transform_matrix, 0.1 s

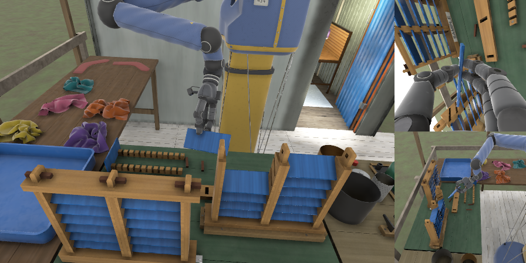R 728 -306 1095, 68 -14 -72, -65 35 -68, 2, tips 0 -12 175, 15 13 177, -15 13 178. Base. Camera 1442 -305 1613, -81 -2 -59, -5 100 4
matrix: -0.347 -0.646 0.680 0.728 -0.927 0.347 -0.144 -0.306 -0.143 -0.680 -0.719 1.095; gripper: 0.002; thumb: 0.000 -0.012 0.175; index: 0.015 0.013 0.177; middle: -0.015 0.013 0.178
base: 0.000 0.000 0.000

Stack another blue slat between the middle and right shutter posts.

matrix: -0.201 -0.638 0.744 0.746 -0.973 0.216 -0.078 -0.262 -0.111 -0.740 -0.664 1.111; gripper: 0.000; thumb: 0.000 0.006 0.166; index: 0.015 -0.002 0.171; middle: -0.015 -0.003 0.171
